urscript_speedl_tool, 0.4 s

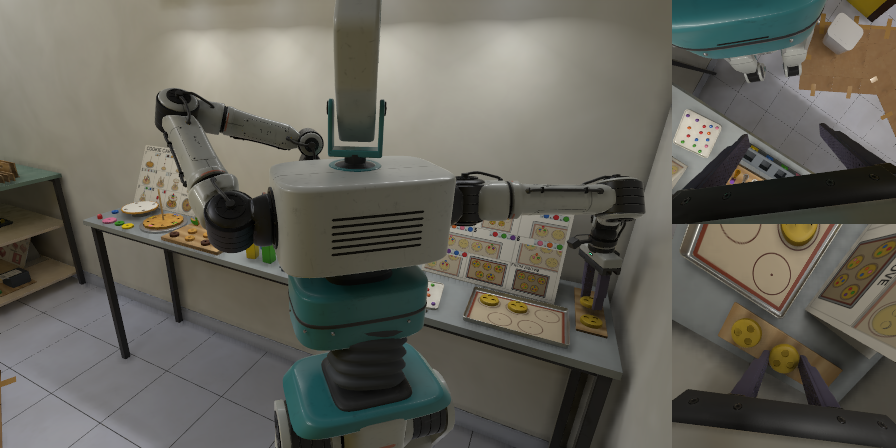R 757 649 1022, 8 100 0, 5 0 100, 54. L -63 444 983, 0 100 0, -96 0 -27, 128. Base. Camera 688, 0 38 93, 100 -1 0

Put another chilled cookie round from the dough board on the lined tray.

speedl(in_tool([0.144, -0.046, -0.067, 0.00, 0.01, -0.11]), a=5) # right
rq_move(154) # right
speedl(in_tool([0.000, 0.000, 0.000, 0.00, 0.00, 0.00]), a=5) # left
rq_move(0) # left
set_base([0.000, 0.000, 0.000])
